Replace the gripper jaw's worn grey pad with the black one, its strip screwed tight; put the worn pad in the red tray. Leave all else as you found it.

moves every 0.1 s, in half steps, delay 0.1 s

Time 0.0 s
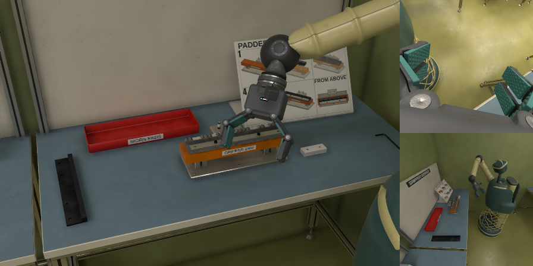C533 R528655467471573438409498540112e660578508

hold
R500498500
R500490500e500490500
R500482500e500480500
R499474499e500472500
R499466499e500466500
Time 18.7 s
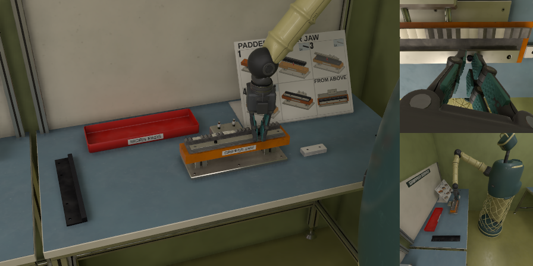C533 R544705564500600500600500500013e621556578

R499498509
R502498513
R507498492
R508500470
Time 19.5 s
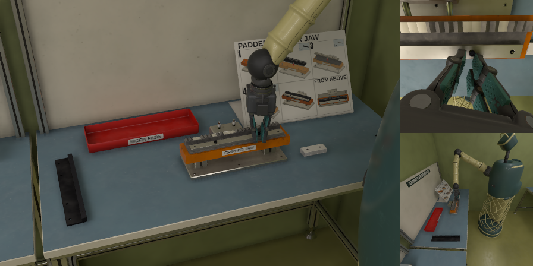C533 R544705562501600500600499500014e620556578

R500500532
R508500509
R510498478
R507498460
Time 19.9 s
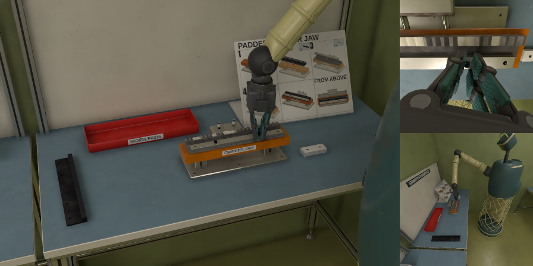C533 R545705566500600500600500500012e623557579

R494498471
R483500490
R484500521
R491500539
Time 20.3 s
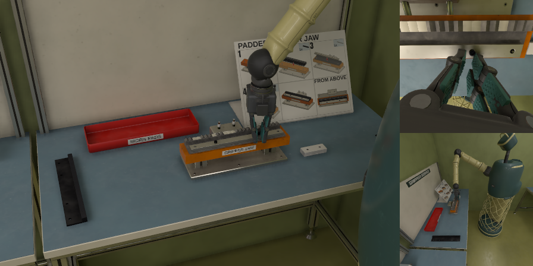C533 R544705562501600500600499500014e620556578

R501500531
R510500510
R509500480
R504498461
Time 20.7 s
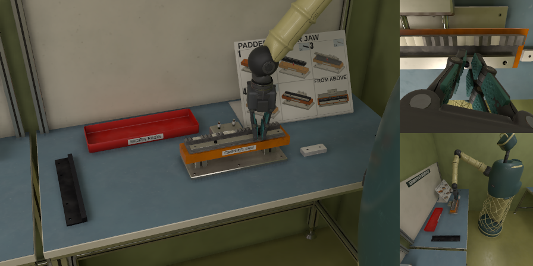C533 R545705567500600500600500500013e623557579

R493498468
R483498490
R486500520
R491500539
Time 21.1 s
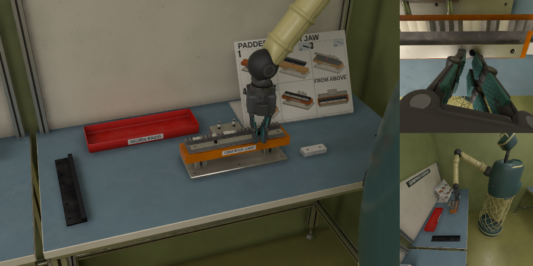C533 R544705562501600500600499500014e620556578

R500498532
R510498510
R511498481
R504498461
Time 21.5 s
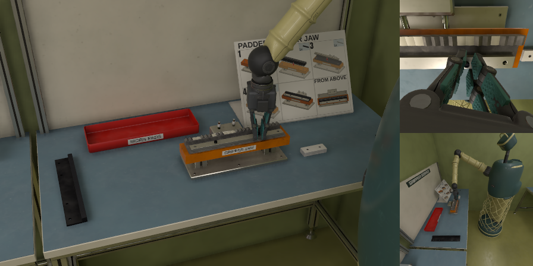C533 R545705567500600500600500500013e623557579

R493498468
R484500488
R485500510
R491500520
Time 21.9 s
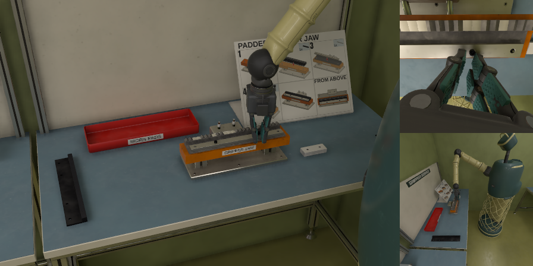C533 R544705562501600500600499500014e620556578

R495500516
R500498504
R500498500
hold
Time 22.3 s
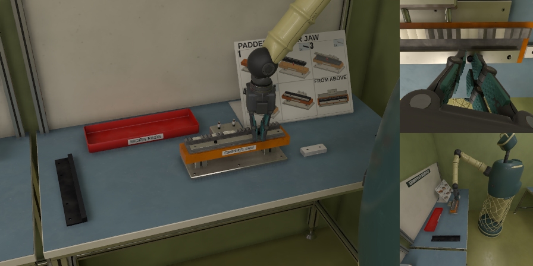C533 R544705564501600500600499500013e621556578

hold
R500500500
hold
R500498500
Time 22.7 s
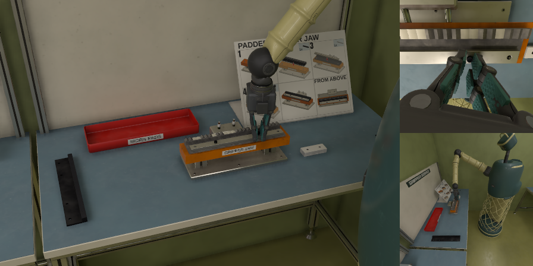C533 R544705564500600500600500500012e621556578

R501498503
R501500510
R504500509
R508500486
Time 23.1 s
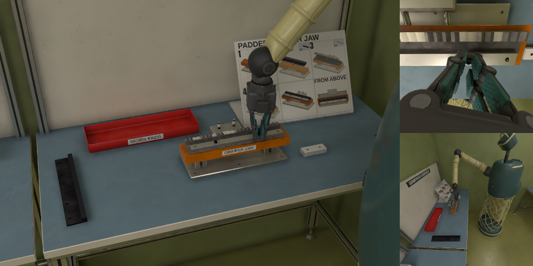C533 R544705566500600500600500500012e622557579

R505498468
R491498476
R481500496
R486500524
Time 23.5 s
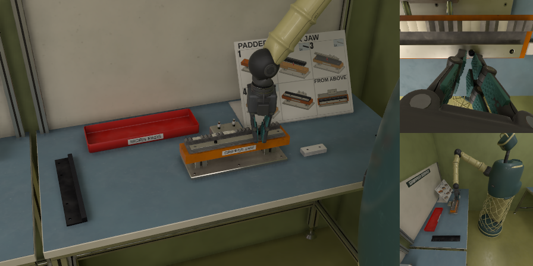C533 R544705562500600500600500500013e620555578

R492500537
R504500525
R512498500
R511498472
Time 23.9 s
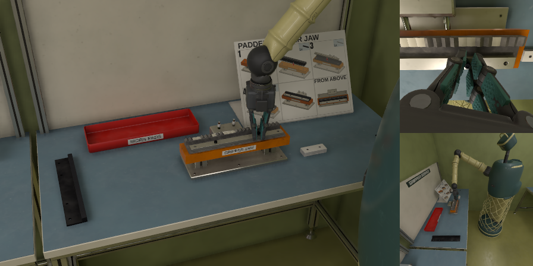C533 R544705567500600500600500500012e622557579

R501498462
R491500476
R482500499
R487500527
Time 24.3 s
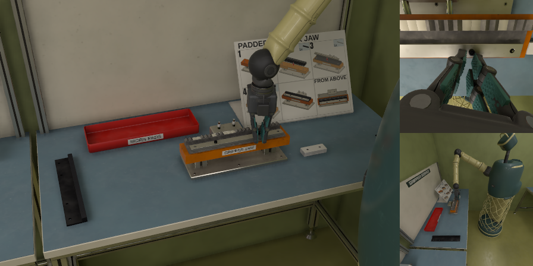C533 R544705562500600500600500500013e620555578

R494500538
R504500525
R511498502
R510498474
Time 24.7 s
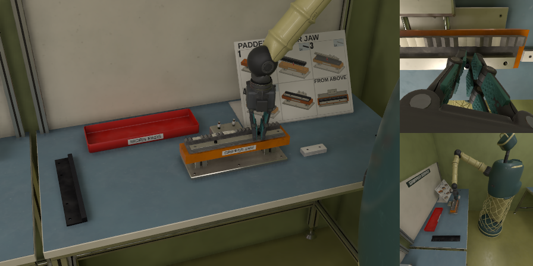C533 R544705567500600500600500500012e622557579

R502498460
R490500473
R482500494
R486500513
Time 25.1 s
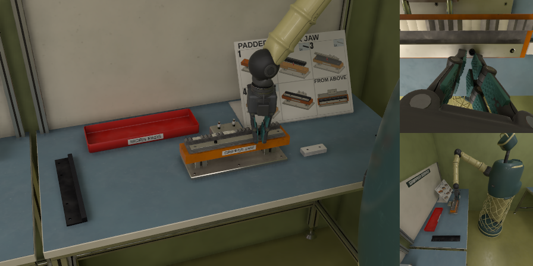C533 R544705561500600500600500500013e620555578

R492500521
R496500514
R500498504499498502487
R500498500
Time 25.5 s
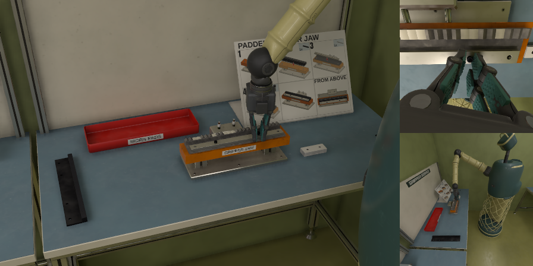C533 R544705564501600500600499500013e621556578

hold
hold
hold
R497496501
R497494501
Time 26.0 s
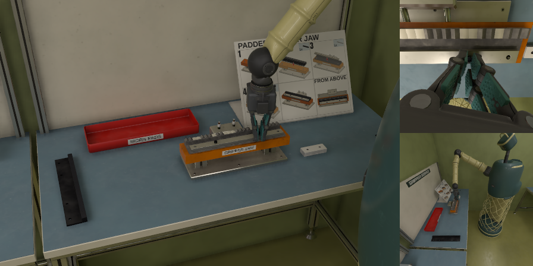C533 R544705564501600500600499500009e621557578

hold
hold
hold
R498498499500502500511
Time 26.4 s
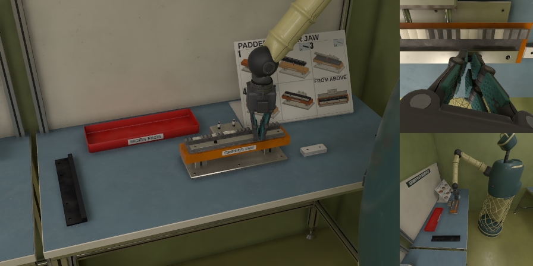C533 R544704565500600500600500501009e622556578

hold
hold
hold
R501496498
R501484498
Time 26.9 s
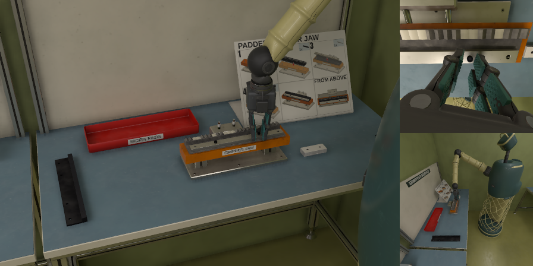C533 R544704565500600500600500500020e622556578

R489474496
R460472486
R429478475
R409490470
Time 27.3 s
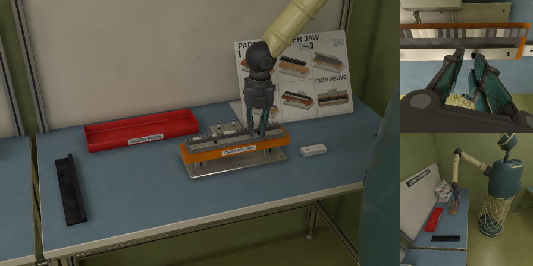C533 R541700563500600500600500500020e621554577

R401500468
R399502467
R409506470
R438520480
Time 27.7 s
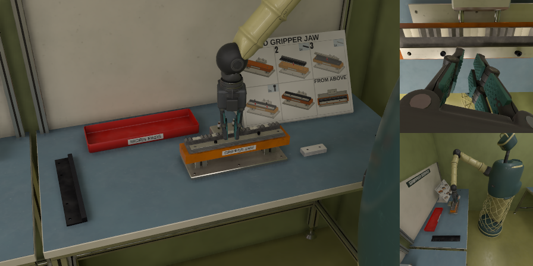C533 R520699557501600500600499500020e602556573

R468532488
R489532496501498503500
R498522499
R501510498
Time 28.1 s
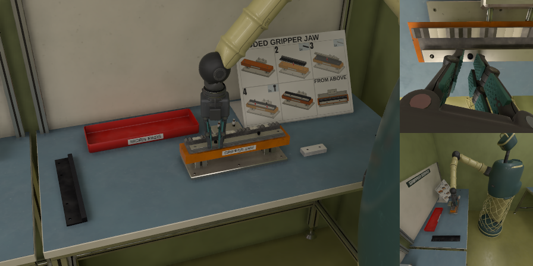C533 R510704554501600500600499500020e591560571

R501504498
hold
hold
R500502500498500499490
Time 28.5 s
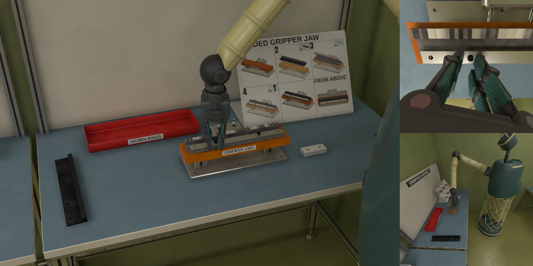C533 R510705554500600500600500501020e591560571

R501498503498500499490
R503498511500500500497
R500498512
R502498492
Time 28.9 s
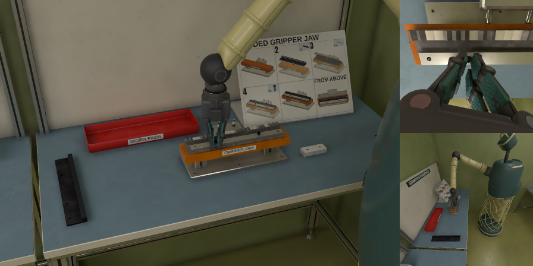C533 R511705555500600500600500500010e592561572

R506498473
R497498473
R484498491
R485500519
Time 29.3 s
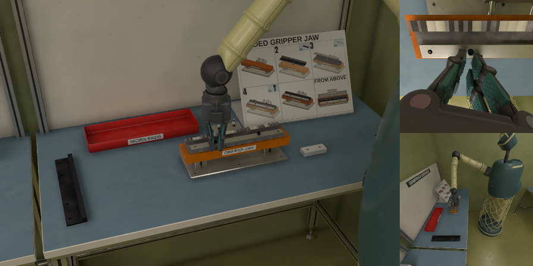C533 R511705551500600500600500501013e591559571

R491500539
R502500533
R511500513
R511500481
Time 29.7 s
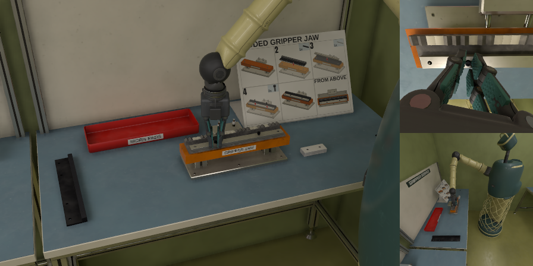C533 R511705557500600500600500500012e592561573

R503498463
R493498468
R484498488
R485500519
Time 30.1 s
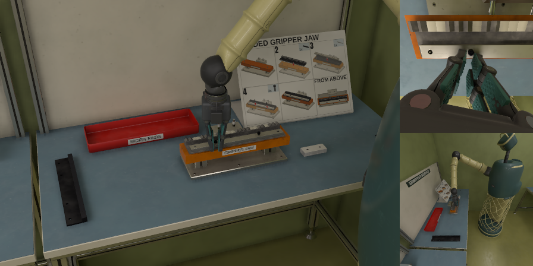C533 R511705551500600500600500500013e591559571

R491500539
R502500533
R510500510
R511502481
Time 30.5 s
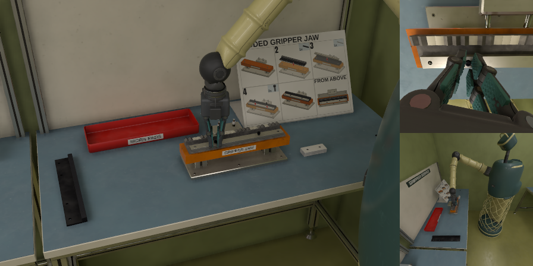C533 R511705557500600500600500500012e592561572

R503498463
R493498468
R483498490
R485500522
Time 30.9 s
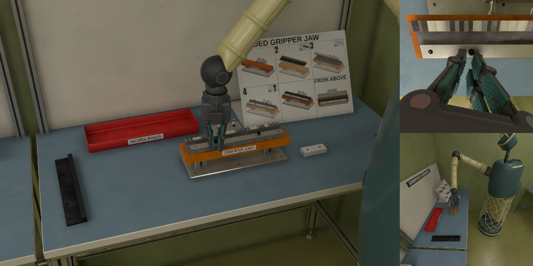C533 R511705551500600501600500500013e590559571

R492500542
R502502533
R510500510
R512502479
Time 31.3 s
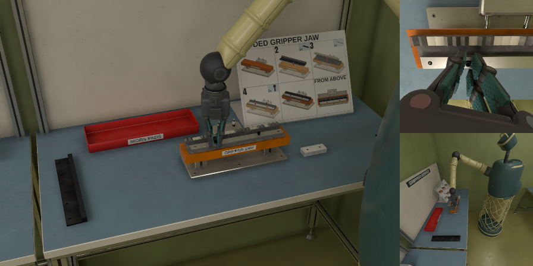C533 R511705557500600500600500500012e593561572

R504498461
R493498468
R483498490
R485500522
